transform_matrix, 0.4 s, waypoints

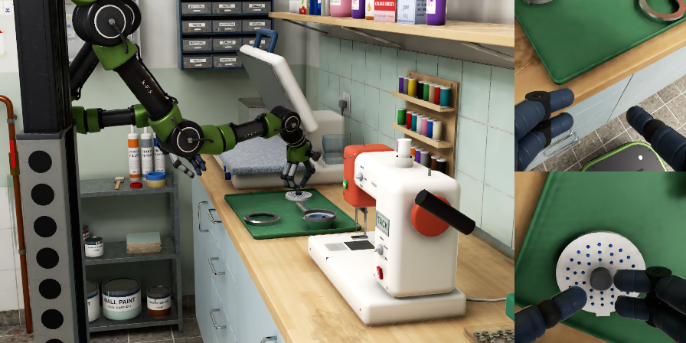R 615 92 36, -1 0 -100, -73 -69 0, 20, tips 0 -19 130, 12 18 130, -12 18 131. L 295 93 98, 63 -32 -71, -46 -89 0, 44, tips 0 31 146, 12 -30 147, -12 -30 147. Base. Camera 347 -2096 621, 6 97 -23, 100 -7 -1
right matrix: 0.688 -0.725 -0.007 0.615 -0.725 -0.688 0.002 0.092 -0.006 0.003 -1.000 0.036; gripper: 0.020; thumb: 0.000 -0.019 0.130; index: 0.012 0.018 0.130; middle: -0.012 0.018 0.131
left matrix: 0.628 -0.458 0.629 0.295 -0.323 -0.889 -0.324 0.093 0.708 0.001 -0.707 0.098; gripper: 0.044; thumb: 0.000 0.031 0.146; index: 0.012 -0.030 0.147; middle: -0.012 -0.030 0.147
base: 0.000 0.000 0.000

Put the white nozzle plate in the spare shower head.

right matrix: 0.688 -0.725 0.001 0.616 -0.725 -0.688 0.001 0.092 0.000 -0.001 -1.000 0.014; index: 0.012 0.018 0.131
left matrix: 0.628 -0.458 0.629 0.295 -0.323 -0.889 -0.324 0.093 0.708 0.000 -0.707 0.098; thumb: 0.000 0.031 0.145
